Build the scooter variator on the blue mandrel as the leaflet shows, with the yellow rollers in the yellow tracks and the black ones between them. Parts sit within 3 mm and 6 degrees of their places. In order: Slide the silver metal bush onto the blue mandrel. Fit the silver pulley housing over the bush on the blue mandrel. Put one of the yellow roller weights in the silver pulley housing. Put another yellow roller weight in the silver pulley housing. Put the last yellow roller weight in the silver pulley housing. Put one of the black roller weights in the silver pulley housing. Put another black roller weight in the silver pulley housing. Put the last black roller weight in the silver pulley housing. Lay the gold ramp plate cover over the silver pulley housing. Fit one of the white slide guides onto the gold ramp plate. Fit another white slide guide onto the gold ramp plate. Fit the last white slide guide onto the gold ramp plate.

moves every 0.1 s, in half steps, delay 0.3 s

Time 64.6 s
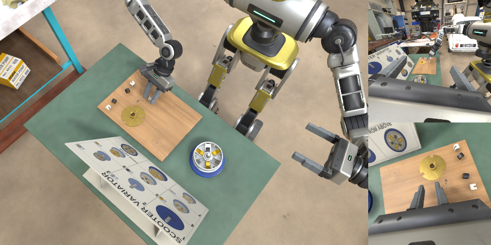C567 R468738376459581459430501572027e453668452 L579675314417507556555530578110e645712339

R456506535499518504500e503496527
R472504522500510503500
R484502513499506502500
R491500506
R496500502500502500500
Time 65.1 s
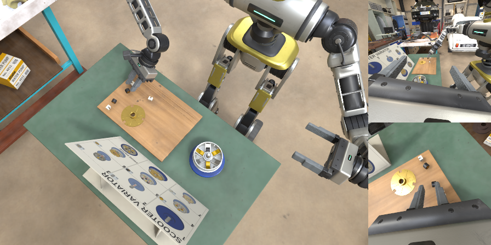C567 R451740389447578467447500585027e454670468 L579675314417507556555530578110e645711339

hold
hold
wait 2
R497510498
R495522497
R493530495500502500500
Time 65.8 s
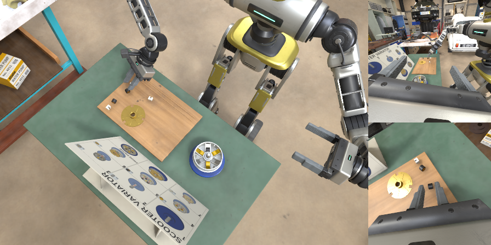C567 R449740391446578468449500586027e454670470 L579675314417507556555530578110e645711339

R493532495
R493526495
R497516498
R498506499
hold
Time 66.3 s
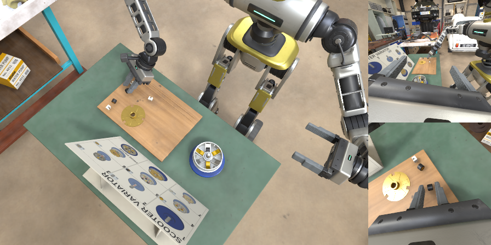C567 R448746390446578469450500587027e454672467 L579675314417507556555530578110e645711339

hold
R500500500500500500486
hold
hold
hold
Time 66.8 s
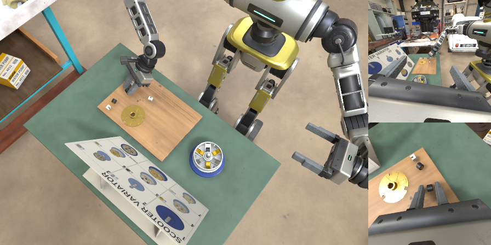C567 R447748389446578469450500587027e454673466 L579675314417507556555530578110e645711339

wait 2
R500476500
R504450498
R518430485502506497500e498474486
R535424468505514493500e493470451
R556442451508522489500e495474413
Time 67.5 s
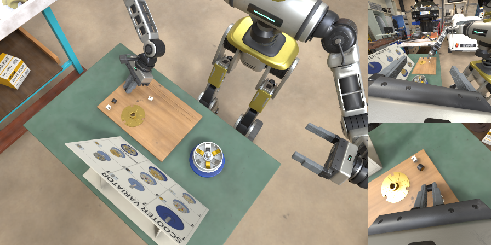C567 R447745389446578469450500587014e454672467 L579675314417507556555530578110e645711339

R572468438509526484500e502482379
R580486431507530483500e512492372
R583494431505530482500e524498375
R583498431505530482500e534506382
R584498429504530481500e541506392 Le502494501
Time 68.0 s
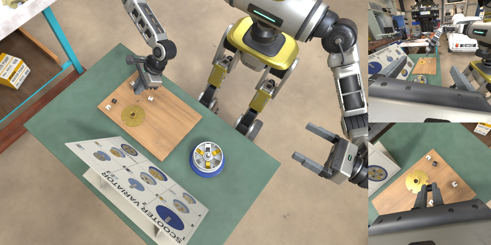C567 R463730375450585484469500595014e454665444 L579675314417507556555530578110e645711339

R584500429502530480500e544512402
R584500429501530481500e550512411
R584498429501530481500
R584498429499530480500
R584500429497530481500
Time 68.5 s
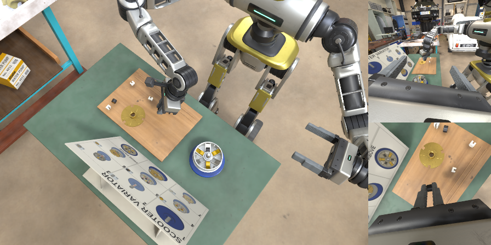C567 R484730358463593498495500600014e462667420 L579675314417507556555530578110e646711339

R585500428495530482500
R585500428494532481500
R585498428494532481500
R585498428492530480500
R584500429491530481500
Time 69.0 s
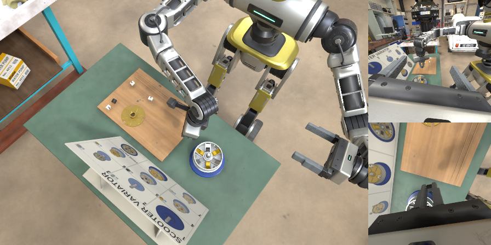C567 R507730338480598505524500597014e479671399 L579675314417507556555530578110e645711339

R570506439491526484500
R554512450492520490500
R532518469495512494500
R514520483497506498500
R502516494
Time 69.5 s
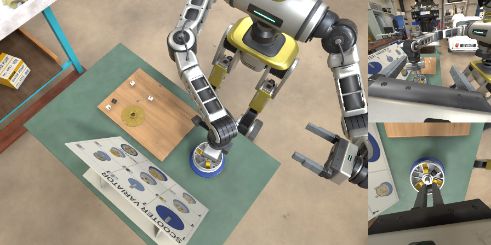C567 R528730320498600502549499587014e501674386 L579675314417507556555530578110e645711339

R501510498497500500500
hold
hold
hold
hold
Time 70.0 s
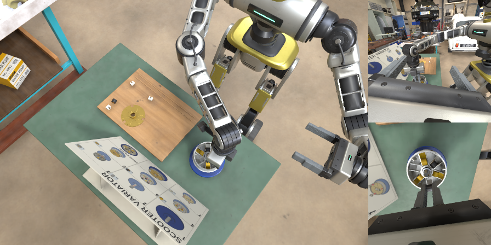C567 R531734317500600500553500585014e507676384 L579675314417507556555530578110e645711339

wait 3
R500514500
R500528500
R500532500
R500524500
R500518500
R500514500
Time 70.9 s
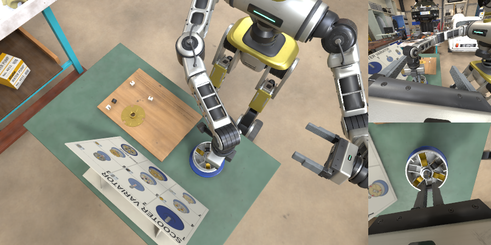C567 R531737317500600500553500585014e508677385 L579675314417507556555530578110e645711339

hold
R500502500
hold
hold
R500502500501500498503
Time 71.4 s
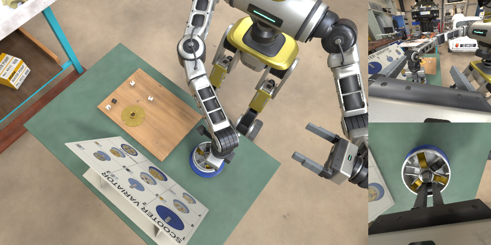C567 R531742317500600500553500585014e508680385 L579675314417507556555530578110e645711339

hold
hold
hold
hold
hold
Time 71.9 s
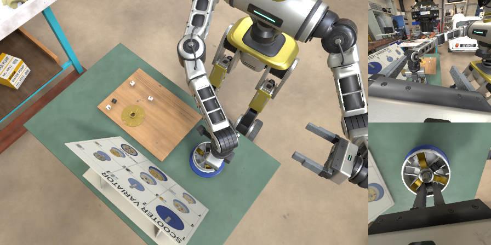C567 R531742317501600500553499585017e508680385 L579675314417507556555530578110e645711339

R500476500
R495452504500500503500
R468448521505498511500
R437462541510498517500
R413484554512496521500
R404502560516494523504
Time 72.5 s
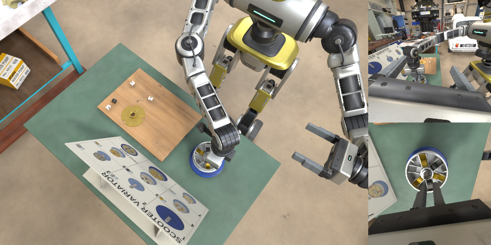C567 R530735318499600501553500585017e507677385 L579675314417507556555530578110e645711339

R400510562516494526500
R402512560515494528500
R402512560515496528500
R400512562516496526500
R402512563514494525500
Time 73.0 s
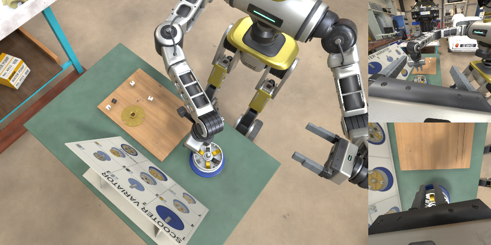C567 R506733333477597512549500587021e491673391 L579675314417507556555530578110e645711339

R403512562513494526500
R403510562512494528500
R403510562513494526500
R403512562513496526500
R403512559512496528500
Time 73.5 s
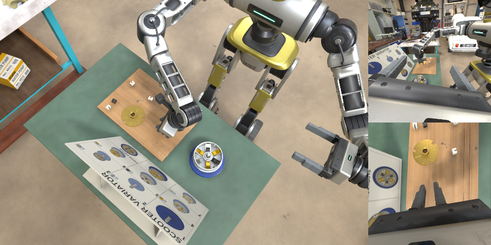C567 R479736351453585523544500590021e477672401 L579675314417507556555530578110e645711339

R404512560512494528500
R408510558512494525500
R420510551510496521500
R435508540507498517500
R456506528505498513500
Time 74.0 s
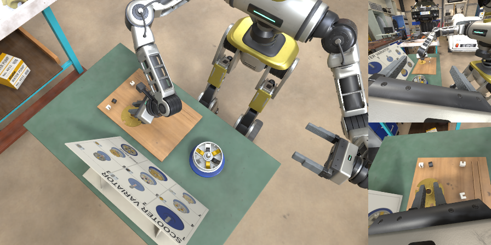C567 R453739368432568529540500592021e468672411 L579675314417507556555530578110e645711339

R472502519503498510500
R485502511e497496505
R491500506500500503500e500492500
hold
R498500499
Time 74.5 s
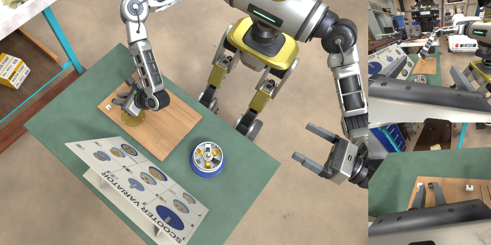C567 R440741376424557531537500593021e463672418 L579675314417507556555530578110e645711339

hold
hold
hold
R496510502
R490522503500502500500
R488530504
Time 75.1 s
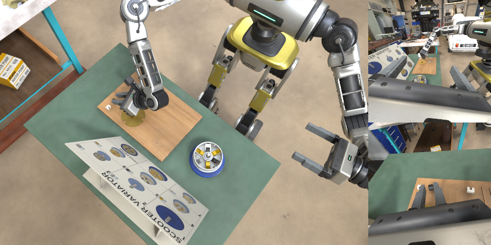C567 R439741377423556531537500593021e463671418 L579675314417507556555530578110e646711339

R488532504
R492526504
R496516502
R497508500
hold
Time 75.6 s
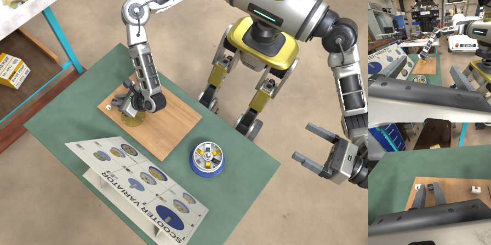C567 R436747378424556532538500592021e464675417 L579675314417507556555530578110e646711339

R498502499500500500500
R500502500500500500492
hold
hold
hold
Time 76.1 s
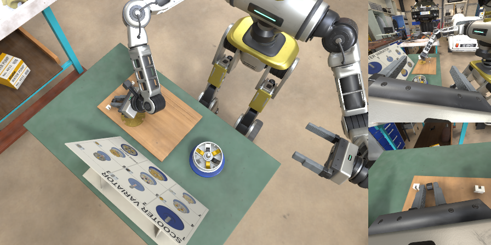C567 R436749378423556532539500592020e464676417 L579675314417507556555530578110e646711339

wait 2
R499478502
R501450498
R516426487498496496500
R536420474497490493500
R560438456496482488500
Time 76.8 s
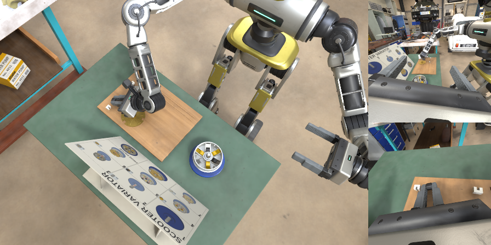C567 R436745378423556532538500592014e464675418 L579675313417507556555529578110e646711339

R579464443496476485500
R589484435497472483500e523480467
R591492432497472481500e526488462 Le498504499
R591496432499472480500e526498462
R591500432498472482500e529500462
